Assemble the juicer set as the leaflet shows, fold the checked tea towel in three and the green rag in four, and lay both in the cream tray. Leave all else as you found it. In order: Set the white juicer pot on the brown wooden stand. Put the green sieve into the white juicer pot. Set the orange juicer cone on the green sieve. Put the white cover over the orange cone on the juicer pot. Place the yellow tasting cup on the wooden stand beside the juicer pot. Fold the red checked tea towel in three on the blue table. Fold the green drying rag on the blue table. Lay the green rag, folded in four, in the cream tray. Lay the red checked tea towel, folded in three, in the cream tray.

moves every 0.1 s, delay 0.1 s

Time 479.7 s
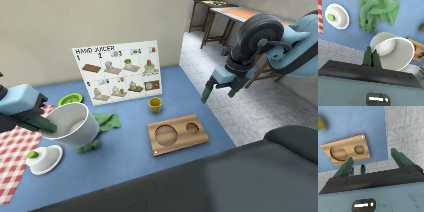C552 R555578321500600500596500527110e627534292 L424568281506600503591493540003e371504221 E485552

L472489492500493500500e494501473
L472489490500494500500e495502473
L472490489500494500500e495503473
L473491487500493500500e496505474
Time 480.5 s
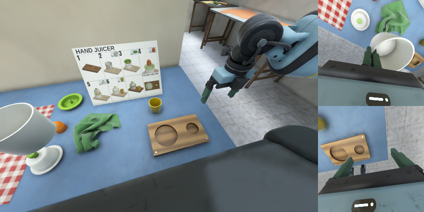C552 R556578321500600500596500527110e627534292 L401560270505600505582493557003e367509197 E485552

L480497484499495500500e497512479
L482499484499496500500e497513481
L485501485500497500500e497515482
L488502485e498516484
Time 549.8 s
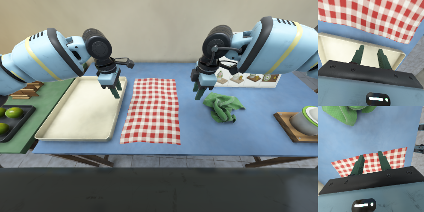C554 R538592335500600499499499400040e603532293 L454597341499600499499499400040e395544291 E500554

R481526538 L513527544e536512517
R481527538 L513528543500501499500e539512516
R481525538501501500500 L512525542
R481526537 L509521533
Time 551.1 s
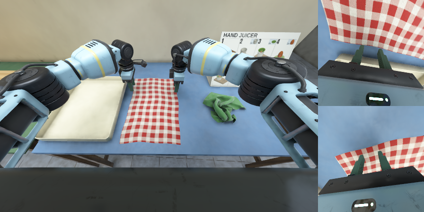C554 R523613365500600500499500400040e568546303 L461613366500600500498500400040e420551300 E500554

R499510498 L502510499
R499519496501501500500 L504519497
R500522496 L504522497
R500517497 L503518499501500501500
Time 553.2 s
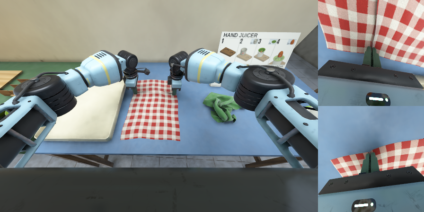C554 R521621363500600501497501400003e568550303 L463622365499600500498500400002e423556300 E500554

hold
hold
hold
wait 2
R500490492501500500500 L500490492e488491498
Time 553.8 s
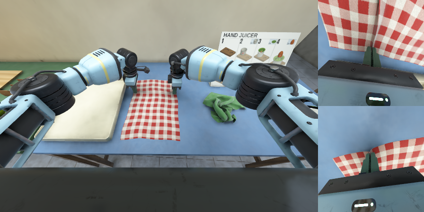C554 R521620363500600501498501400003e568550303 L463621365499600501499500400002e422556300 E500554

R499479483502499500500 L499479483501501500500
R499468475503499500500 L498468475502501499500
R498464469503500500500 L499464469502500499500
R498463466504500500500 L498462466502500500500
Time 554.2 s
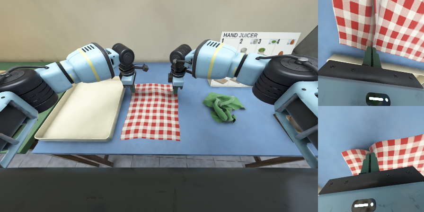C554 R521608353500600505498505400003e580541302 L463608354500600503498503400002e409550297 E500554

R498466464504500500500 L498466463502500500500
R498472460505500500500e524477491 L498472459502500499500e471486488
R497480455506500500500e521479491 L498480455503500500500
R497491452507500500500 L498491452504500500500
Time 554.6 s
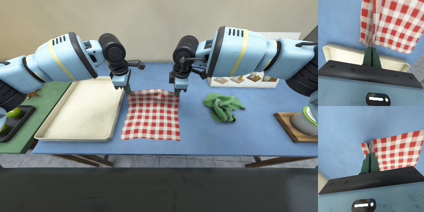C554 R520596335500599514499514401003e591532298 L462596337500600508498508400002e396544292 E500554

R498499452508500500500 L498500452504500500500
R498508456507500499500 L497508456503500500500
R497512462506500499500 L498512462503500500500
R498515468504500500500 L499516467502500500500
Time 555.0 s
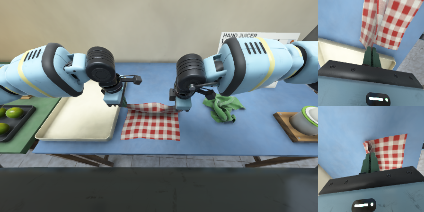C554 R519598316501597525499525403003e595531297 L461599317501599514498514401002e387546286 E500554

R499516472504500500500 L499517472501500500500
R499519475504500500500 L499518476501500500500
R498520477503500500500e491508504 L499520477502500500500
R498521478503500500500 L499522477
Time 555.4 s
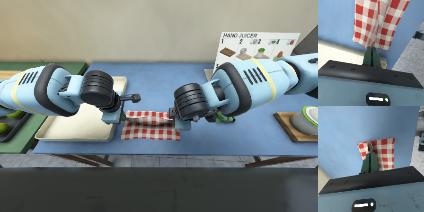C554 R519606304501595530499530405003e593534298 L461607306501599517498517401002e384551283 E500554

R498521478503500500500 L498522478502500499500
R499521478503500500500 L498522478e496510494
R499521478503500499500 L499521478502500500500
R499519480503500499500 L499518481
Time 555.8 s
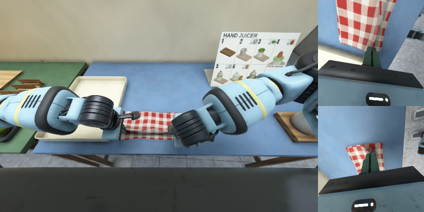C554 R518615294501594535499535406003e588541300 L460616296501598519498520402002e383556281 E500554

R499515485503500500500 L499515485501500500500
R499508491 L500509492
R500503497 L500503497
hold
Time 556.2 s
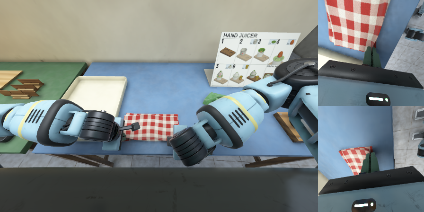C554 R518619290501593537499537407003e585545301 L460620292501598520498520402002e383559280 E500554

hold
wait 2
R500500500500500500537 L500500500500500500538
hold
hold
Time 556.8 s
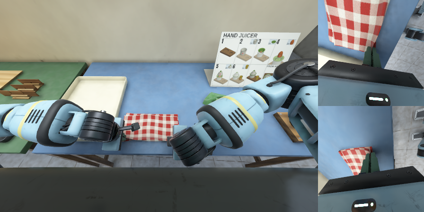C554 R518619290501593537499537407017e585545301 L460620292501598520498520402011e382559280 E500554

hold
hold
hold
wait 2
R500495498 L500494501
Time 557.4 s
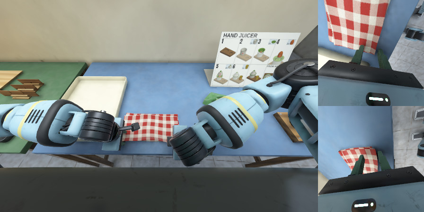C554 R518619290501593537499537407040e585545301 L460620292501598520498520402040e382559280 E500554

R500486493 L500484502
R500479491498500500500 L500474499498500500500
R499477493493500500500e506482499 L500467493493500501500
R500477495488500500500e511481496 L498462490488499501500
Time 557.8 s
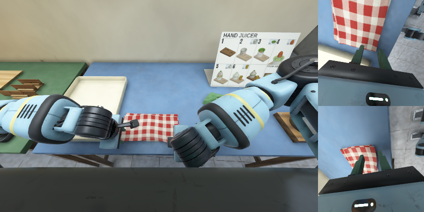C554 R518613287501594535499535406040e586540301 L460612291501598518498518402040e382553281 E500554

R501476496484500500500e516483494 L495459490486498501500
R502475497482500501500e519485492 L494464494488494500500
R504475498482501501500 L495478499494487500500
R512474503485500501500 L495488503498483500500
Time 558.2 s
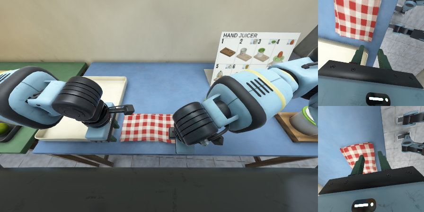C554 R519602286501599511499511401040e594534298 L458596288500600501505501400040e381545281 E500554

R524472510491499501500 L494491504499482500500
R535472515 L494490505500482500500
R540475517 L493490505500482500500
R542477518499499499500 L493491506500482500500e494492495
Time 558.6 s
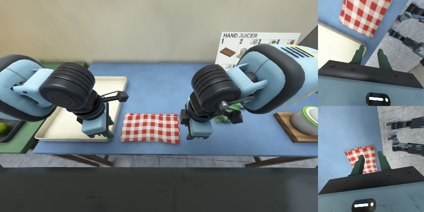C554 R530590291499600500499500400040e611530288 L455592290500600500532500405040e379543279 E500554

R543477520 L492492507500482500500
R543477520e532494470 L492491507500482500500e497497496
R542477519e527494471 L492491506500482500500e496495495
R536481516500499500500e519497477 L492491507500483500500
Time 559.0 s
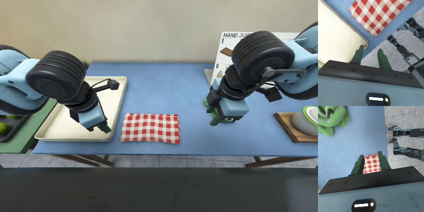C554 R549579299500600500500500400040e625527275 L452588293500600500557500418040e377540276 E500554

R526487512 L492491507500483500500
R516492508 L492492507500482500500
R507496504 L491492507500482500500
R502499501 L491491506500482500500
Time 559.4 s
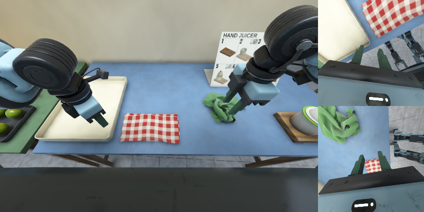C554 R559574304499600500501500400040e629527270 L448584296500600500577500436040e374538274 E500554

L492491506500482500500
L493491507500482500500
L492491507500482500500
L491491507500483500500
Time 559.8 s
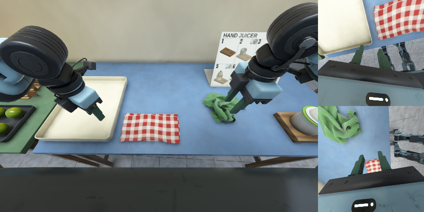C554 R559574304500600500501500400040e629527270 L445580299500600500592500460040e373537272 E500554

L492492507500483500500
L492492506500482500500e498493496
L492491506500482500500
L494492506500485500500
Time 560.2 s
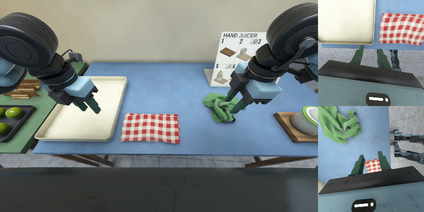C554 R559574304500600500501500400040e629527270 L441576302500600500599500486040e372535270 E500554

L495495504500489500500
L497497503500494500500
L498499501500497500500
hold
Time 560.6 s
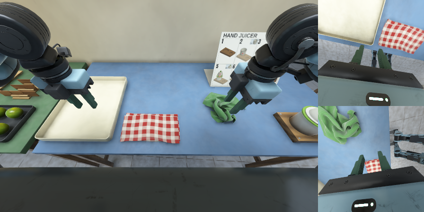C554 R559574304500600500501500400040e629527270 L439574303500600500600500500040e371534270 E500554

L500500500
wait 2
B500499500
B500496500
B500492500
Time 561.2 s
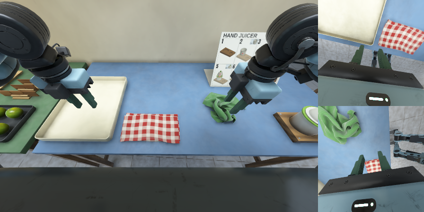C554 R559574304500600500501500400040e629527270 L439574303500600500600500501040e372534270 E500554

B501488500
B501484500
B501480499
B501476499
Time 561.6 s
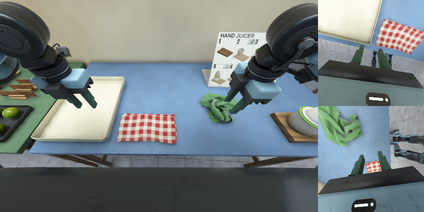C554 R559574304500600500501500400040e630527270 L439574303500600500600500501040e373534270 E500554

B501473499
B502470500
B502468500
B502466499
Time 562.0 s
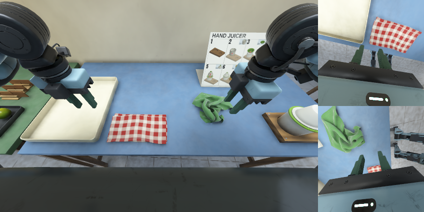C554 R559574304500600500501500400040e631527270 L439574303500600500600500501040e373534270 E500554

B501465499
B501463499
B502462499
B502463499
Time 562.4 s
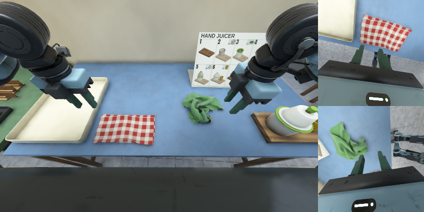C554 R559574304500600500501500400040e631527270 L439574303500600500600500501040e374534270 E500554

B502463500
B502464500
B502465499
B501466499
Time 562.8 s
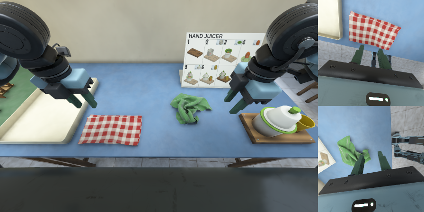C554 R559574304500600500501500400040e631527270 L439574303500600500600500501040e373534270 E500554

B501469499
B502472499
L499500500 B502474500
B501477500
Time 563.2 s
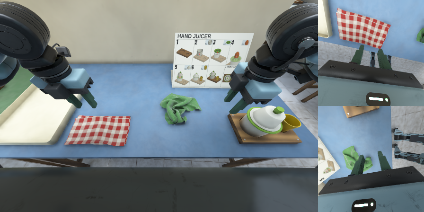C554 R559574304500600500501500400040e630527271 L439574303500600500600500501040e372534270 E500554

B500481500
B500486499
B501490500
B501493500
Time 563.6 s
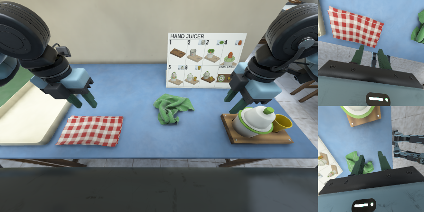C554 R559574304500600500501500400040e629527271 L439574303500600500600500501040e371534270 E500554

hold
hold
hold
hold
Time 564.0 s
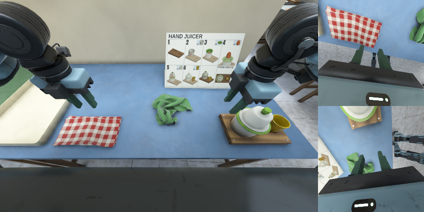C554 R559574304500600500501500400040e629527270 L439574303500600500600500501040e371534270 E500554

hold
hold
hold
hold
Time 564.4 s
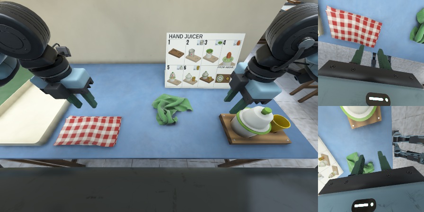C554 R559574304500600500501500400040e629527270 L439574303500600500600500501040e371534270 E500554

L511505500502500500488
L525511500505500500500
L537516500507500500500
L543520500508500500500
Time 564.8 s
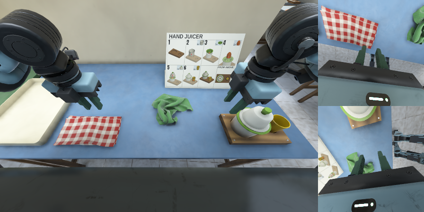C554 R559574304500600500501500400040e629527270 L449578303500600506600500501028e376535276 E500554

L546521500508500500500
L547521500508500500500e538504531
L547521501509500500500e540504529
L546520501509500500500e543507527
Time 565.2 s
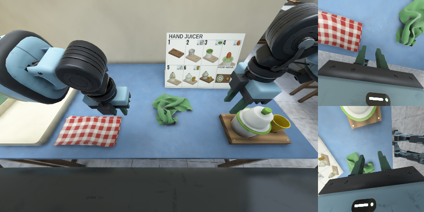C554 R559574304500600500501500400040e629527270 L469588304499598519600501501028e393538290 E500554

L547520500509500499500e545509524
L547520499509500499500
L546520500509500500500
L546521500508501500500
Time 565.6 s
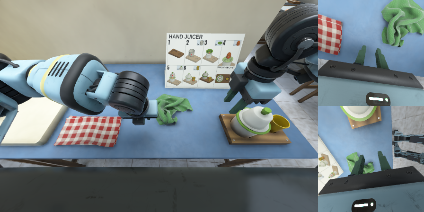C554 R559574304500600500501500400040e629527270 L490597304499595532600500501028e414543300 E500554

L547520500509501499500
L546520500509500500500e552510507
L545519500509500500500e552508503
L543517500508500500500e548510499
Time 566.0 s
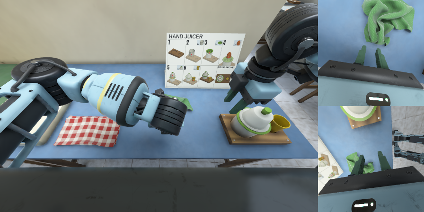C554 R559574304500600500501500400040e629527270 L510606304499590544600500501028e437547303 E500554

L533514499506500500500e537509497
L522510500504500499500e523505497
L511505501e511503498
L504502500501500500500
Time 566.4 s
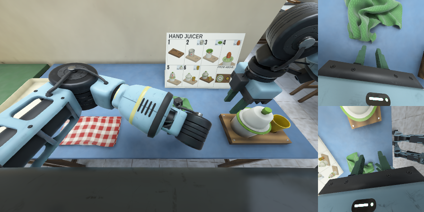C554 R559574304500600500501500400040e629527270 L521610304500587550600500501028e449550302 E500554

hold
hold
hold
L497509506
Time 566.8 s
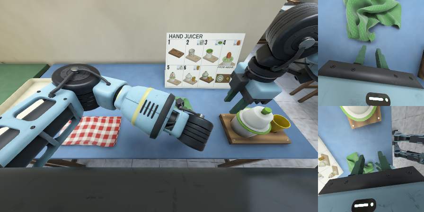C554 R559574304500600500501500400040e629527270 L521610304499587550600500501028e450550301 E500554

L496518511
L496520511
L498518510
L499516510
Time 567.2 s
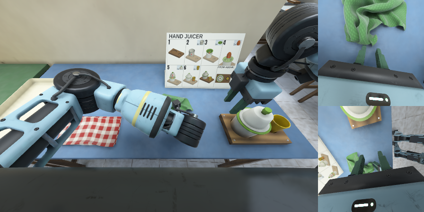C554 R559574304500600500501500400040e629527270 L520618308499587550600500501028e448554301 E500554

L500514508
L500508505
hold
L500500500
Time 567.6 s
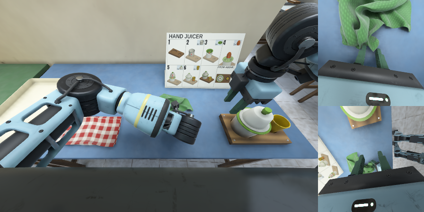C554 R559574304500600500501500400040e629527270 L520622310500587550600500501028e447556301 E500554

hold
hold
L500500500500501500471
hold
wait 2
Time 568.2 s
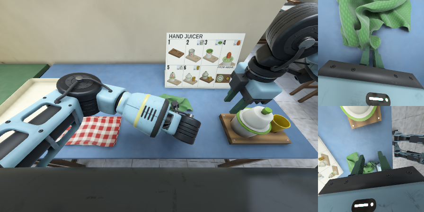C554 R559574304500600500501500400040e629527270 L520622310500587550600500500002e447556301 E500554

hold
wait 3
R500500500500500500503 L496495499498504501500
L492489498497508502500e488487503
L488483498495512503500e482481504
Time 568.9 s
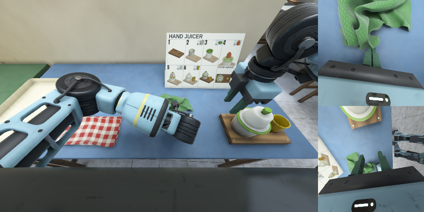C554 R559574304500600500501500400043e629527270 L518621310501588548600501496001e444554302 E500554

R499501501 L485481498494515504500e477480504
R496508507500499500500 L483483497493516504500e475482502
R492516514500497500500 L483485497493516504500
R488524521500496500500 L484488498493516505500
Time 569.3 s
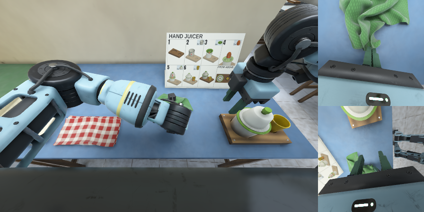C554 R558577307500600500502500400043e627528273 L512613309506592540596505474001e433546303 E500554

R486530526500496500500 L484491498493516505500
R484532529500495500500 L483492497493516504500
R484532529500495500500 L482493497493516504500
R484532529501495500500 L482494497493516505500
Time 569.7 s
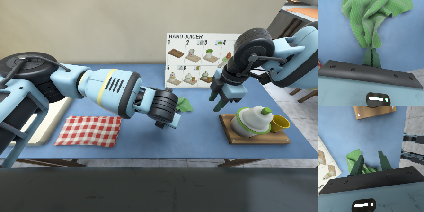C554 R551590318500600499509499400043e619534282 L504609308508596528587507450001e424542302 E500554

R484532528501495500500 L482494496493516505500
R485532528501495500500e478512518 L482493497493516504500e483490496
R485530526501495500500 L482493497493516504500
R488522520501496500500 L482493496493516505500
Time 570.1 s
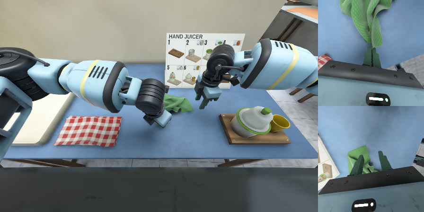C554 R544604330500600500517500401043e609540290 L497606306507598516571506430001e416538300 E500554

R492514513 L482493497494516505500
R497507507500499500500 L482493497494515504500
R499503503 L482494497493515504500
L486495498495512504500
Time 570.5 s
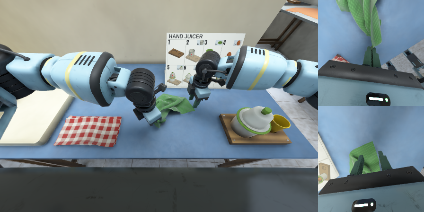C554 R541609335500600500520499402043e605542292 L489603304503600505553503415001e410536298 E500554

L490497498497508503500
L495498499498504501500
hold
hold
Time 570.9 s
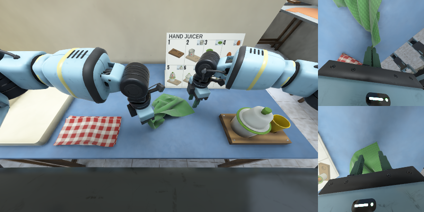C554 R541609335500600500520500402043e605542292 L485601304501600500543500410001e408536297 E500554

hold
hold
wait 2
R502511497500494500500
R504522494500489500500
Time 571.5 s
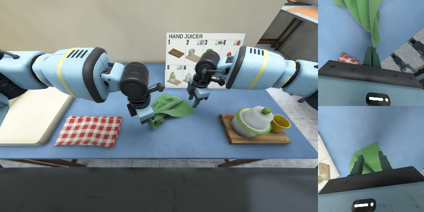C554 R542611335500600500523500403043e606543292 L485602304501600500543500410001e409536297 E500554

R504527493500488501500
R503525494501489501500
R502521496500493500500
R501515498
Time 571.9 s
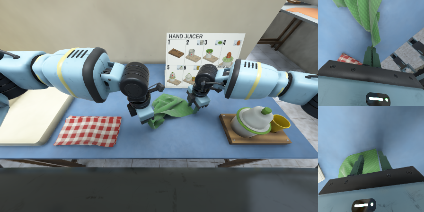C554 R543622332500600500538500407043e607549291 L485602304501600500543500410001e408536297 E500554

R501508500
hold
hold
R500502499500500500460
R499502499500500500460
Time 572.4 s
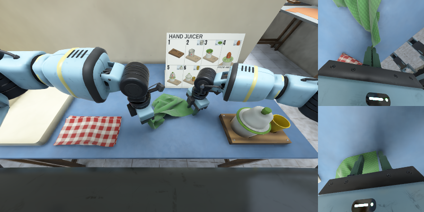C554 R543623332499600500538501408042e607549291 L485602304501600500544500410001e409536298 E500554

R499502499500500500463
R499502499
R499502499
R499502499
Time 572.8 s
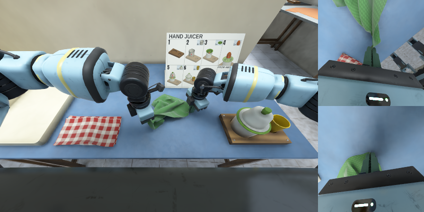C554 R543623332499600501538501408002e607549291 L485602304501600500544500410001e409536298 E500554

R498502499
R498501499
R499495499
R499489499
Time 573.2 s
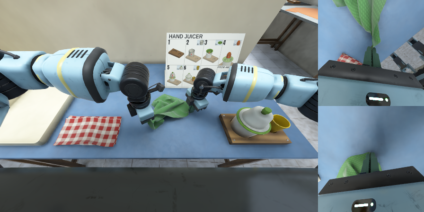C554 R542623332499600501538501408002e607549291 L485602304501600500544500410001e409536298 E500554

R500491500
hold
R500499500
hold
